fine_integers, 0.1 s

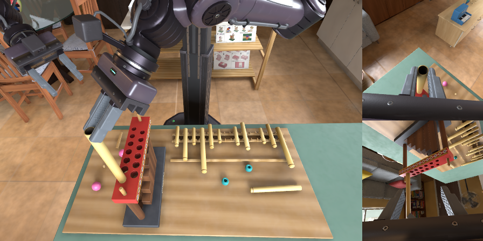R 583 -120 369, 20 74 -64, -97 26 0, 64. L 704 87 409, 66 -37 -65, -50 -87 -1, 18. Base. Camera 831 310 662, -59 -28 -76, -37 93 -5
58256,-12037,36945,-14400,18734,6719,6376,70382,8676,40948,25883,-6915,11953,1768,0,0,0

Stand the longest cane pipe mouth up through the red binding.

58281,-12046,36933,-14407,18741,6710,6376,70437,8717,37053,25874,-6899,11970,12,-7,-9,0
